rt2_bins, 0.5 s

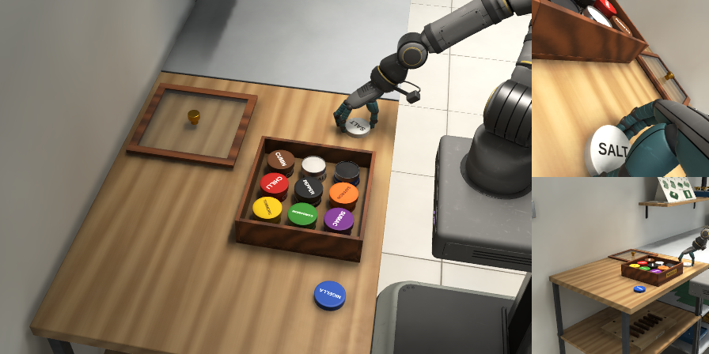R 357 -142 833, 0 0 -100, 95 33 0, 52, tips 13 5 105, 18 70 105, 3 70 105. Base. Camera 323 1064 1887, 14 -68 -72, -98 -20 -1

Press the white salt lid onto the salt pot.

0 132 139 160 128 128 137 143 128 132 127 128 123 127 128 124 128 128 128 128
